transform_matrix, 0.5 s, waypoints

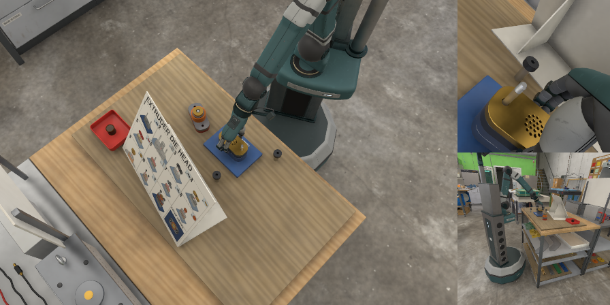R 478 -190 880, 1 5 -100, 86 -51 -1, 55, tips 14 12 124, 20 82 125, 3 82 125. Base. Camera 1040 -69 2137, -38 -9 -92, -27 96 1
matrix: 0.505 0.863 0.015 0.478 0.862 -0.505 0.046 -0.190 0.047 -0.010 -0.999 0.880; gripper: 0.055; thumb: 0.014 0.012 0.124; index: 0.020 0.082 0.125; middle: 0.003 0.082 0.125
base: 0.000 0.000 0.000

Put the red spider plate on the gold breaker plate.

matrix: 0.524 0.852 0.014 0.474 0.850 -0.524 0.047 -0.199 0.048 -0.013 -0.999 0.904; gripper: 0.082; thumb: 0.015 -0.003 0.124; index: 0.021 0.096 0.126; middle: 0.004 0.096 0.125
